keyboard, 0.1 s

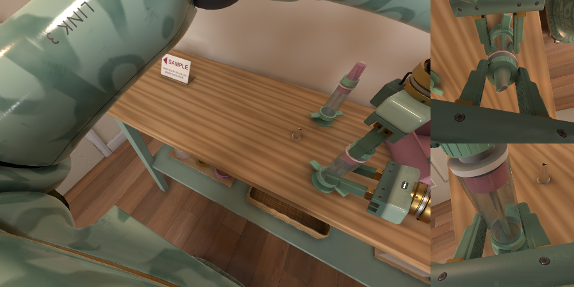R 279 372 190, -67 38 64, 69 1 72, 41. L 279 273 190, -1 100 1, -87 0 -49, 35. Base. Head 29 54. Camera 435, 0 81 58, 100 0 0

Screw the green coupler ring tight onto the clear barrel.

R> x10 L> e1 x35
